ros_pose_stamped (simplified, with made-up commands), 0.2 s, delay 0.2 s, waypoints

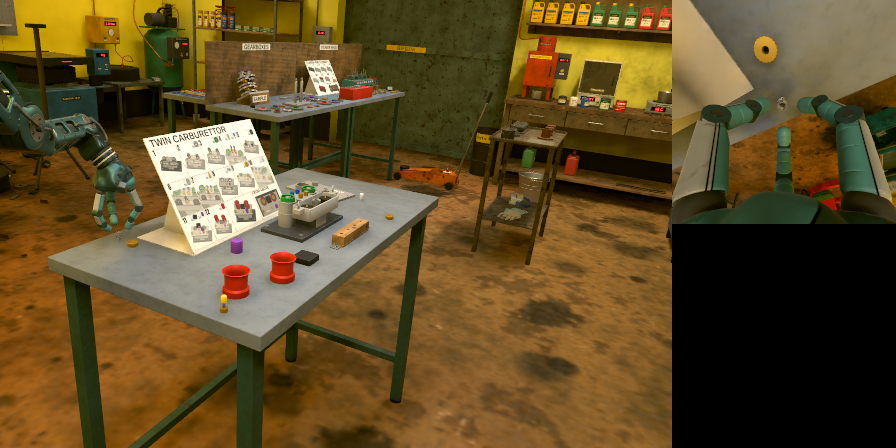R 63 508 40, 0 0 -100, -97 -24 0, 38, tips 0 -28 153, 24 14 152, -24 14 152. Base. Camera 793 -644 545, -14 93 -35, 98 17 7
pose: {position: {x: 0.0631, y: 0.5083, z: 0.0403}, orientation: {x: -0.786, y: 0.618, z: -0.002, w: 0.000}}
gripper: {position: 0.0382}
thumb: {thumb_x: 0.0000, thumb_y: -0.0276, thumb_z: 0.1526}
index: {index_x: 0.0236, index_y: 0.0136, index_z: 0.1521}
middle: {middle_x: -0.0238, middle_y: 0.0137, middle_z: 0.1520}
base: {forward: 0.0000, left: 0.0000, turn_left: 0.000}

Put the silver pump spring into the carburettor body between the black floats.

pose: {position: {x: 0.0643, y: 0.5085, z: 0.0375}, orientation: {x: -0.787, y: 0.617, z: -0.002, w: 0.000}}
gripper: {position: 0.0365}
thumb: {thumb_x: 0.0000, thumb_y: -0.0251, thumb_z: 0.1526}
index: {index_x: 0.0217, index_y: 0.0126, index_z: 0.1526}
middle: {middle_x: -0.0225, middle_y: 0.0127, middle_z: 0.1525}
base: {forward: -0.0008, left: 0.0000, turn_left: 0.001}
